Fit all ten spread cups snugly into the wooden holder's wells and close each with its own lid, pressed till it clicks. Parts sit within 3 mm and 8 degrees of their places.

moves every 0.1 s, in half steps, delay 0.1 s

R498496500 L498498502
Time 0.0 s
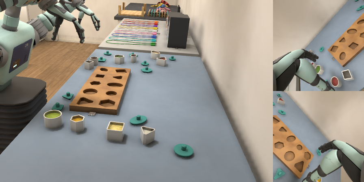C525 R445554468500600500600500494081t513490603i518589604m503590605e373541421 L444564566500600500400500506080t513510603i518411604m503410605e415536641

R498496502
R497500507504500501500 L498496500
R496502515512502502500
R495504523521504505500
R494504531529504508500
R492504540538506511500
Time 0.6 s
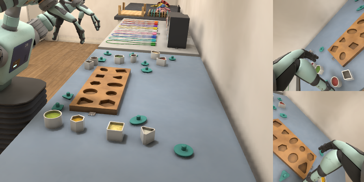C525 R444555471498600509600503492081t513490603i518589604m503590605e373541421 L444564566500600500400500506080t513510603i518411604m503410605e415536641

R490502546546510514500
R489496552553514519500
R486490559562516523500
R484480561571520528500
R486468561578526537500
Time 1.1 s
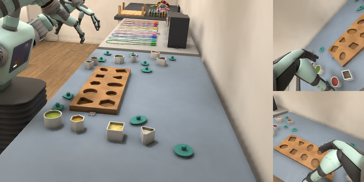C525 R441554487485579559595527487081t513490603i518589604m503590605e373545419 L444564566500600500400500506080t513510603i518411604m503410605e415536641

R488454556583528547500
R493440549591530556500
R501428536596534567500
R511418519600536579500
R524414499604534588500
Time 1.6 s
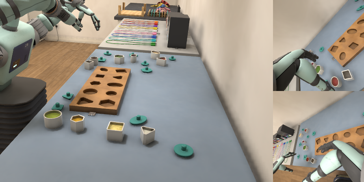C525 R440537501489500599565576507081t513490603i518589604m503590605e372549417 L444564566500600500400500506080t513510603i518411604m503410605e415536641

R537416479605532596500
R548426457608530606500
R560440437611526613500e495520491
R566462422614522617500
R570488413618516619500
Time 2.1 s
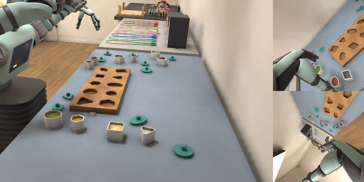C525 R456516489556436552496561579081t513490603i518589604m503590605e369553415 L444564566500600500400500506080t513510603i518411604m503410605e415536641

R568510410620514616500
R560536411620510616500
R549556416623508614500
R538570428623510610500
R524582442620510604500
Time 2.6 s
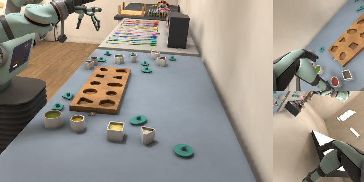C525 R474527463600508502503443582081t513490603i518589604m503590605e365555414 L444564566500600500400500506080t513510603i518411604m503410605e415536641

R510586454617512598500
R494590458604520594500
R476590457571528587500
R457586456535530576500e474494504
R444578460514526567500e474488504
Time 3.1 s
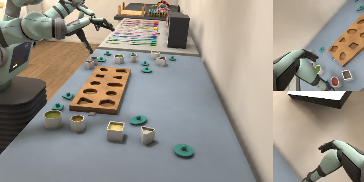C525 R474552452567570525570430511081t513490603i518589604m503590605e361555414 L444564566500600500400500506080t513510603i518411604m503410605e415536641

R437568467503522560500
R433554469493516551500
R435546467484510545500
R437536469479506539500 L498498502
R442526474480502533500
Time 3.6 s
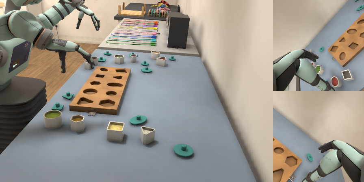C525 R456572441526595516596475493081t513490603i518589604m503590605e352552415 L444564566500600500400500506080t513510603i518411604m503410605e415536641

R448518477484500527500
R457512482485500522500
R468508486488500518500
R479504493493500511500
R488500498497500507500
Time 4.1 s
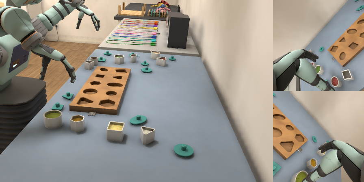C525 R442578434503600502600497493081t513490603i518589604m503590605e348551416 L444564566500600500400500506080t513510603i518411604m503410605e415536641

hold
hold
hold
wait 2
R496492503
hold
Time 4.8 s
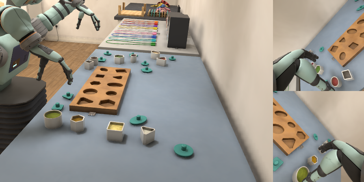C525 R441578434500600500600500493081t513490603i518589604m503590605e348551416 L444564566500600500400500506080t513510603i518411604m503410605e415536641

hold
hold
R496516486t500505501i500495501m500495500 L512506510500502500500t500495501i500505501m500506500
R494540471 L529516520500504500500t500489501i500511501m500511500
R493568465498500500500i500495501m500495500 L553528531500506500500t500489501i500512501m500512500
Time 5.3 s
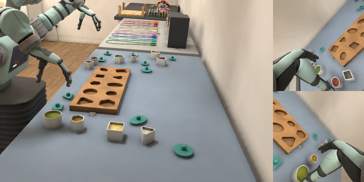C525 R441581431500600501600500493081t513492604i518586605m503587605e347551416 L446565567500600500400500507080t513508604i518414605m503414605e415537642

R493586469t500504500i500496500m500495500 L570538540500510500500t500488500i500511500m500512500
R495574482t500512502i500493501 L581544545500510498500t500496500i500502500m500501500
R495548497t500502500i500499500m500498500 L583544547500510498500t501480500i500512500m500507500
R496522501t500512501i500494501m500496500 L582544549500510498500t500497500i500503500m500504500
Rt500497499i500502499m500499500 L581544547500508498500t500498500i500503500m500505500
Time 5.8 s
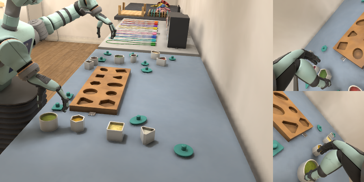C525 R440599426500600500600500493067t513501605i518580606m503582605e343550417 L467577578499600500401499516048t513489605i518430606m504426605e418551649

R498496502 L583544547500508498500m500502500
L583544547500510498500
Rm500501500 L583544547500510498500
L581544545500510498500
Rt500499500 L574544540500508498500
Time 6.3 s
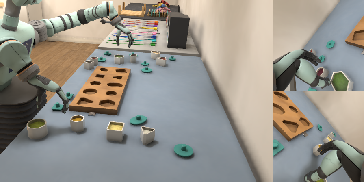C525 R440599426500600500600500493070t513498604i518581605m504581605e343550417 L492591592499600500403499526049t513491605i518430606m504429605e421566652

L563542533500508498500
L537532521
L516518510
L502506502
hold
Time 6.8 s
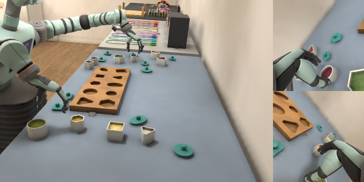C525 R440599426500600500600500493071t513498604i518581605m504581605e343550417 L502599597500600500404500529049t513491605i518430606m504429605e424572650

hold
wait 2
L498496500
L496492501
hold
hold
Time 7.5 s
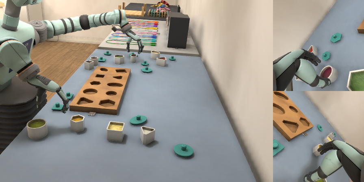C525 R440599426500600500600500493071t513498604i518581605m504581605e343550417 L502599597500600500404500529049t513491605i518430606m504429605e424572650

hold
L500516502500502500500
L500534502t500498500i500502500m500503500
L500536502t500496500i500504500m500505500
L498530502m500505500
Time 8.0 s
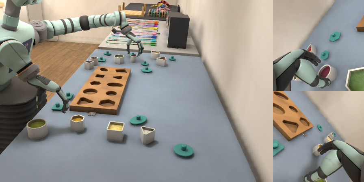C525 R440599426500600500600500493071t513498604i518581605m504581605e343550417 L502603597500600500405500530048t513491605i518430606m504430605e423574650

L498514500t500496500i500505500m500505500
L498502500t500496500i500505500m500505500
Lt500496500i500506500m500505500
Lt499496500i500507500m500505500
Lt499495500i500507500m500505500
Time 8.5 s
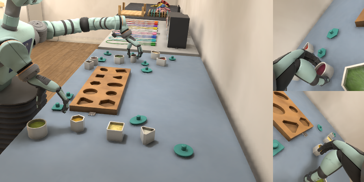C525 R440599426500600500600500493071t513498604i518581605m504581605e343550417 L502607597500600500405500530035t513485605i518437606m504438605e423576651

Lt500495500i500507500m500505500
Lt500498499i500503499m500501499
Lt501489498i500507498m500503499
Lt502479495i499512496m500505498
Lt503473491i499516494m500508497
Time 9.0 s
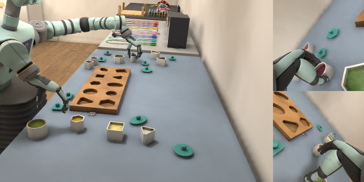C525 R440599426500600500600500493071t513498604i518581605m504581605e343550417 L502607597500600500405500530029t513484605i518443606m504442605e423576651

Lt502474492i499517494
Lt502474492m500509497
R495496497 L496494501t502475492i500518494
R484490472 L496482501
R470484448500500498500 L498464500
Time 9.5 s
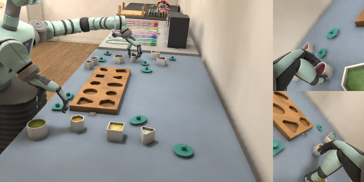C525 R439599425500600500600500494071t513498604i518581605m504581605e341550418 L502607597500600500405500530027t513482605i518443605m503442605e423575651

R462488435 L496444499
R463498439e479508505 L491432491500496500500
R477504463 L478440471500484500500
R492508489 L465454450500474500500
L454472436500470500500
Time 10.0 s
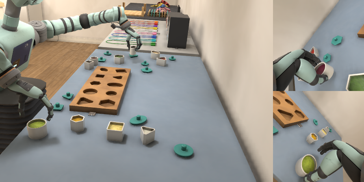C525 R432598412501600500600499494071t513498604i518581605m504581605e335550420 L500594594500600500403500525027t513482605i519443605m503442605e424569649

L449490428500470500500
L447496425500468500500
L447496425498466500500
R498498500 L447496425498466500500
L445498423498468500500
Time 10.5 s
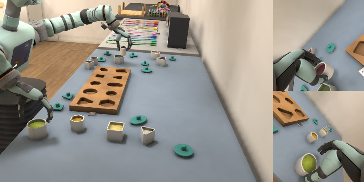C525 R432599411500600500600500493071t513498604i518581605m504581605e335550420 L486591572500600500400500492027t512482605i519443605m503442605e430559636

L445498425500468500500
L447502425500466500500
L447518425498466500500
L450532430498468500500
L462532449498474500500
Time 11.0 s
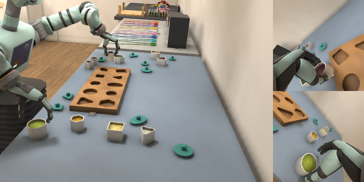C525 R432599411500600500600500493071t513498604i518581605m504581605e335550420 L473593553501600500406501465027t512482605i519443605m503442605e433548618

L473524467498482500500
L486512486
hold
hold
hold
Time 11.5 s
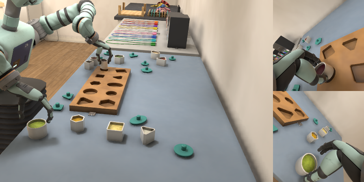C525 R432599411500600500600500493071t513498604i518581605m504581605e335550420 L467599544501600500412501452027t512482605i519443605m503442605e434545607

L498498502500498500500
R498496502
L496498503500500502500
L496502503
L498506502502502502500
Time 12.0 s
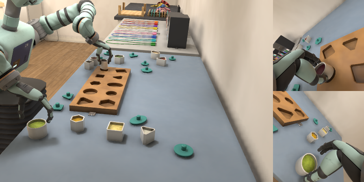C525 R432599411500600500600500493071t513498604i518581605m504581605e335550420 L467599544500600500413500451027t512482605i519443605m503442605e434545607

L498508502t504475492i498518494m501509497
L498508502500500500500
L496508503
L496506503
L498508502
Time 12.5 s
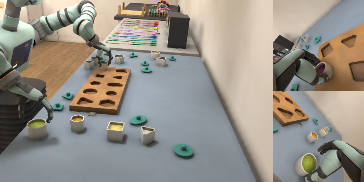C525 R432599411500600500600500493071t513498604i518581605m504581605e335550420 L467602545499600501412500452027t514482605i518443605m504442605e435547606

L498512500
L498514502
L498518502
L498520500
L498520500
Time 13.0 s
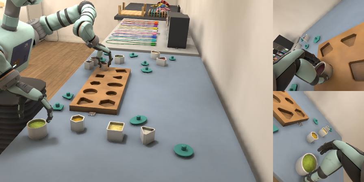C525 R432599411500600500600500493071t513498604i518581605m504581605e336550420 L467604545500600501412500452026t514482604i518443605m504442605e435548606

L498522502t501475492
L498522502
L496522501
L496520501
hold
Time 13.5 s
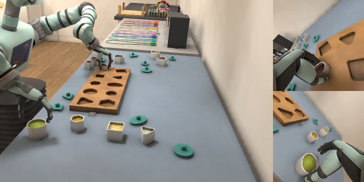C525 R432599411500600500600499493071t513498604i518581605m504581605e336550420 L467606545500600501412500452026t513482604i517443605m504442605e436549606

hold
L496516503
hold
R500506502 L496510503t501487497i500509498m500504499
R503522504 L496500503t499500500i500501500m500501500
R503530504t500505500i500494500m500495500 L496496503t500501500i500499500m500499500
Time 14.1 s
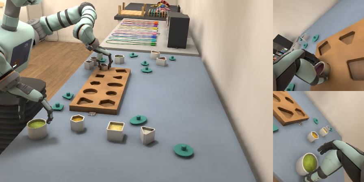C525 R432602411500600500600500493071t513498604i518581605m504581605e336550419 L467606545500600501412500452028t513482604i518442605m504441605e436549606

R499528504 Lt500501500i500499500m500499500
R496518503t500505500i500494500m500495500 Lt500501500i500498500m500498500
Rt500505500i500494500m500495500 Lt500502500i500498500m500497500
Rt500505500i500494500m500495500 Lt500507500i500491500m500491500
R498498502t500505500i500494500m500495500 Lt500506500i500491499
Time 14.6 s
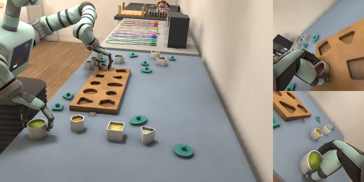C525 R432607412501600500600499493057t513504605i518573605m504574605e336550419 L466606545499600501412500452034t513485604i518439606m504438605e435548606

Rt500505500i500494500m500495500 Lt500504500i500494500m500495500
Rt500499500i500499500m500495500
Rm500495500
Rt500501500i500499500m499500500
Rt501517499i500490499m500497499
Rt502532495i500481497m500492498
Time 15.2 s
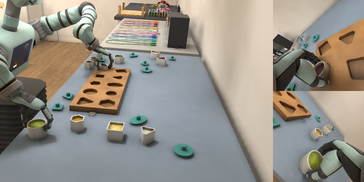C525 R433607412500600500600500493053t513504604i518570605m503568605e337550419 L466606545499600501412500452046t513490604i518431606m504432605e435548606

Rt503540490i499475495m501488497
Ri499474495
Rt503539489i499473494m500486497
hold
Rt504538489
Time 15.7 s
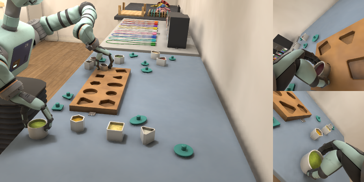C525 R433607412500600500600500493048t512508605i518569605m503568605e337550419 L466606545499600501412500452046t513490604i518431606m504432605e435548606

L498498502
hold
L499498504
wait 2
R501482506 L498482500e502504500
R504464514 L498466500t500502500i500498500m500497500
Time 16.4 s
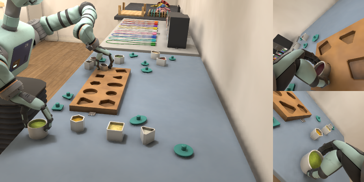C525 R433607412500600500600500493047t512508605i518569605m503568605e337550419 L467607545499600501412500452046t513490604i518431606m504432605e435549607

R514446540 L493454505500508500500
R524436569 L487450510500518500500t500502500i500498500
R533450588 L480466517500526500500
R538472598 L475486520498534500500
R541488601 L473496520498538500500
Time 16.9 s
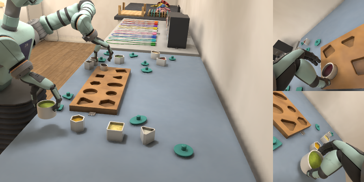C525 R438595425500600499600500493047t512508605i518569605m503568605e341549419 L464597547500600501407500463050t513492604i518429606m504429605e433545612

R541494603 L471498520500538500500
R539496604502500500500 L469498523500538500500
R539496602 L469498523500538500500e497538551
R539496602e617544495 L469498523500538500500
R539498604e620538509 L471498520500538502500
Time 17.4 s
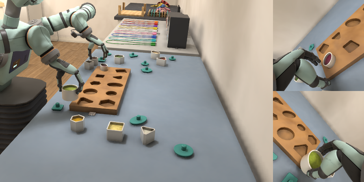C525 R451594455500600500600500493047t512508605i518569605m503568605e370558414 L456597552500600501400500503050t513492604i518429606m504429605e432554630

R539506604e620532523 L471496520498536502500
R536518596 L469498523498536500500
R527520573 L469504523500538500500
R517518548 L471508520500536500500
R506510525 L478508513500530500500
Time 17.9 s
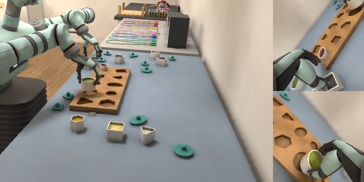C525 R460598478500600500600500493047t512508605i518569605m503568605e392564420 L449597558500600500406500534050t513492604i518429606m504429605e428561640

L485508508500522502500
L490504503
L496500501500502500500
hold
hold
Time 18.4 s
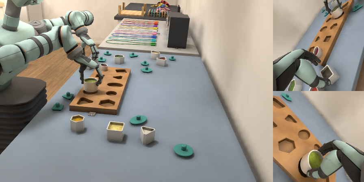C525 R461599481500600500600500493047t512508605i518569605m503568605e395565421 L445599560500600500413500550050t513492604i518429606m504429605e426565645

hold
R496500499
R493504497502500500500
R495504497
R498506498
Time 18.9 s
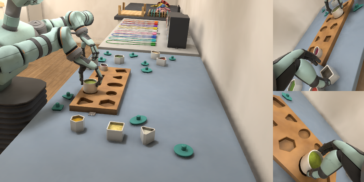C525 R461600480500600501600500493047t512508605i518569605m503568605e394566420 L446599560500600500413500549050t513492604i518429606m504429605e426565645

R498506500
R498506502
R498506500
R498510500
R498514500
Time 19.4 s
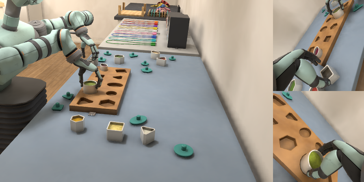C525 R460602480501600501600500493047t512508605i518569605m503567605e394566420 L445599560500600500413500549050t513492604i518429606m504429605e426565645

R498516500500500502500
R500518500
R498518500
R498518500t505539489m502487497
R498518500
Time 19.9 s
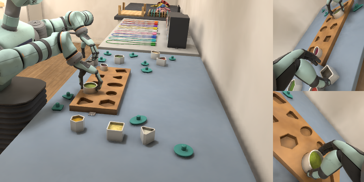C525 R461605480500600501600500493047t512508604i518569605m503567605e394567420 L445599560500600500413500549050t513492604i518429606m504429605e426565645

R498518500
R498520500
R498524500
R498526500
R498526500
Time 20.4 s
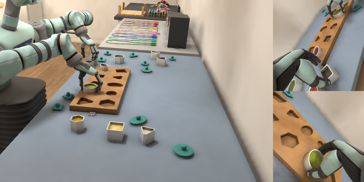C525 R461606480501600501600499493047t513508605i519569605m504567605e394568420 L445599560500600500413500549050t513492604i518429606m504429605e426565645

hold
hold
R498508500t502530494i499480497m500490498 L500514500
R498498500t500511500i500493500m500496500 L502532500t500497500i500502500m500503500
R498498502t500499500i500501500m500501500 L502534498t500495500i500504500m500505500
Rt500499500 L498526500t500495500i500504500
